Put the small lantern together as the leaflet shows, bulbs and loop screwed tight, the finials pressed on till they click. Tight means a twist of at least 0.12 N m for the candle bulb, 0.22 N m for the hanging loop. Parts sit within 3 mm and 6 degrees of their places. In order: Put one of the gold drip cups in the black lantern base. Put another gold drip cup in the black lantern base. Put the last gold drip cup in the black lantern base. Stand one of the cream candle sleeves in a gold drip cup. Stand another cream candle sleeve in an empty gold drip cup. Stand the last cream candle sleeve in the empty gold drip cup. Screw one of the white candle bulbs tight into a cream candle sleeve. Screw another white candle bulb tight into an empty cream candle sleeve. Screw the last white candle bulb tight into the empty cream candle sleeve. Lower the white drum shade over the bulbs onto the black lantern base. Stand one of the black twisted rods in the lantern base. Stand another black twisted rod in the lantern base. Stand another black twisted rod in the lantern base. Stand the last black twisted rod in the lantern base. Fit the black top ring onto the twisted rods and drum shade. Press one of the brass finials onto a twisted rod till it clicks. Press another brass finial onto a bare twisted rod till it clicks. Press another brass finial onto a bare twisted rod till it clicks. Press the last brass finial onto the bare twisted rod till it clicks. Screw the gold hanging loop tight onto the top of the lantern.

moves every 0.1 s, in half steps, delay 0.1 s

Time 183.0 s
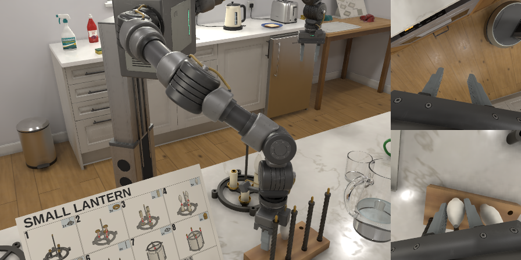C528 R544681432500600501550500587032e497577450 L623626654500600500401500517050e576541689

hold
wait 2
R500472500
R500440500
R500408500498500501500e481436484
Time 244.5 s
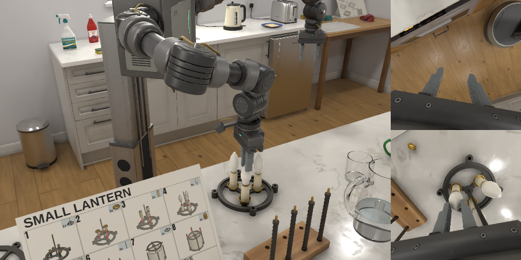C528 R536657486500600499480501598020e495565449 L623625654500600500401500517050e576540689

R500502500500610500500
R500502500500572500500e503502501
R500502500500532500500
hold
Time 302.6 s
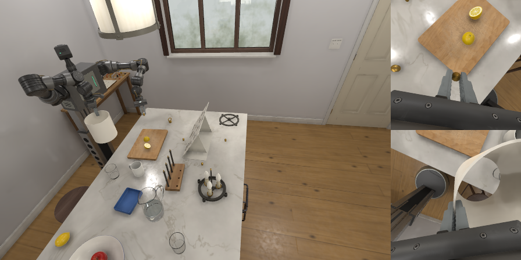C539 R304693549500600500543500410003e267605502 L362744614517588455406500465016e360666705

B473498579
R499498502 L497500501 B472498582
B472498584
B472498586
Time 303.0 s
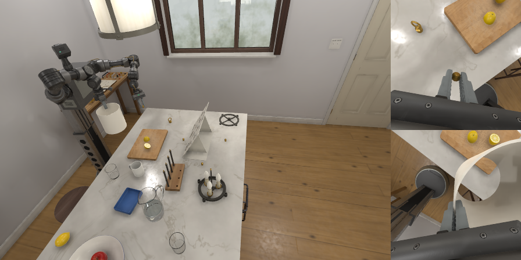C539 R311693571499600500562500422003e286605516 L353744648527588460417500445016e329666735

B472498586
B471497587
B472497585
B472498583
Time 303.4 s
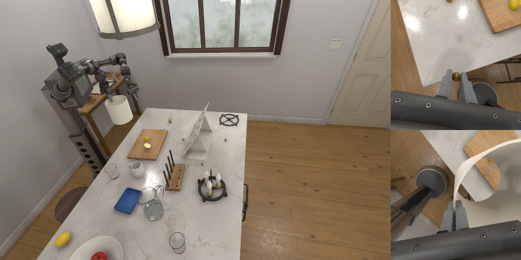C539 R313693596500600500580500440003e303605537 L333744681536588468434500425016e289666760

B473498578
R500498496499500497500 B474498577
B476498573
B478498568
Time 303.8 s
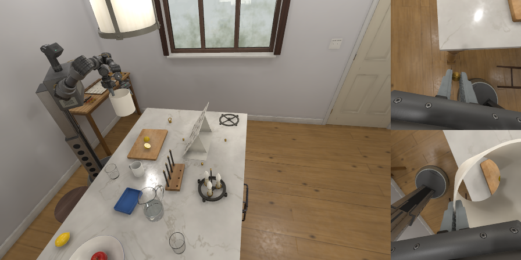C539 R308693619500600500592500461003e312605559 L308744707543588477453500412016e246666772

B479498564
B481498557
R499498497 B483499550
B485499544
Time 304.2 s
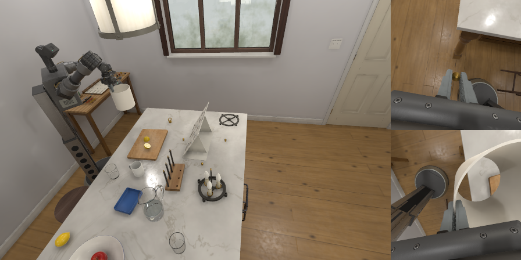C539 R301693636500600499598500479003e316605579 L284744722546588486471500404016e211666775

L502498496 B488499537
B490499530
B493499523
R503498499 B495499515
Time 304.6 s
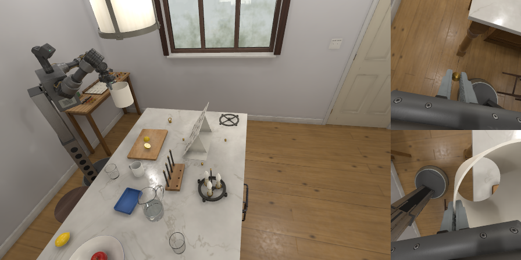C539 R295693645500600500600500490003e317605590 L269744729548588491482500402016e190666773

L503500499 B499499508
B505499507
B515499514
B526500527
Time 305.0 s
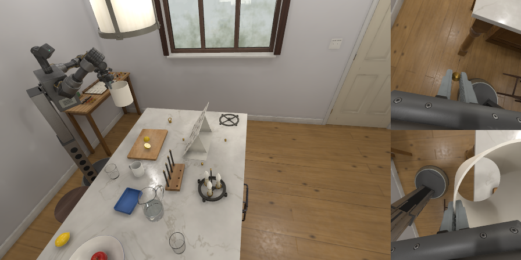C539 R294693648501600500600499493003e317605593 L265744731548587492484500401016e186666773

B536501541
L502506513 B546502551
R501500514 B554503557
L496502507 B561503563
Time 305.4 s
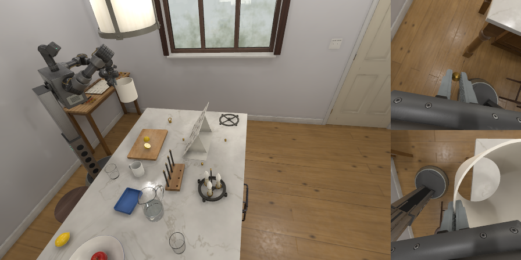C539 R302693667500600500600500502003e330605616 L266744747548588497494500400016e183666783

R498498504 B565504567
B567505569
B567505569
B565505564
